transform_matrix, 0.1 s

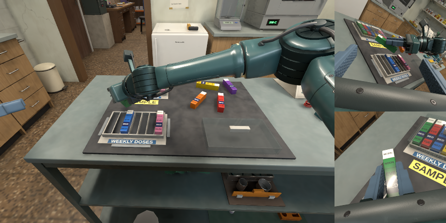R 585 100 903, 69 48 -54, 57 -82 0, 21. L 450 312 967, 62 -78 -7, -70 -60 39, 110. Base. Camera 115 -10 1184, 77 -9 -63, -12 -99 0
right matrix: 0.440 0.571 0.693 0.585 0.307 -0.821 0.481 0.100 0.844 0.001 -0.537 0.903; gripper: 0.021
left matrix: 0.346 -0.702 0.623 0.450 0.194 -0.596 -0.779 0.312 0.918 0.390 -0.070 0.967; gripper: 0.110
base: 0.000 0.000 0.000

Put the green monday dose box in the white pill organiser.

right matrix: 0.485 0.427 0.763 0.572 0.230 -0.904 0.360 0.108 0.844 0.001 -0.537 0.903; gripper: 0.015
